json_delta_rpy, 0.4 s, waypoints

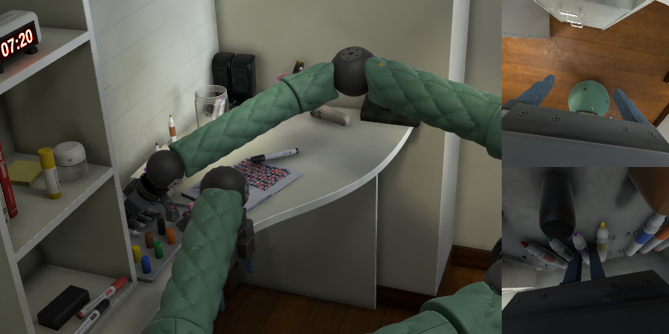R 1039 -42 773, 64 4 -77, -6 100 0, 15. L 613 188 865, 0 0 -100, 0 -100 0, 110. Base. Camera 9 1191 1768, 42 -77 -49, -89 -45 -7

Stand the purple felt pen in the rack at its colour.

{"right": {"position": {"x": 3.0, "y": -12.6, "z": 66.2}, "rotation": {"roll": 18.8, "pitch": 4.4, "yaw": -15.2}, "grip": 0.00}, "left": {"position": {"x": 0.0, "y": -0.1, "z": 0.0}}}
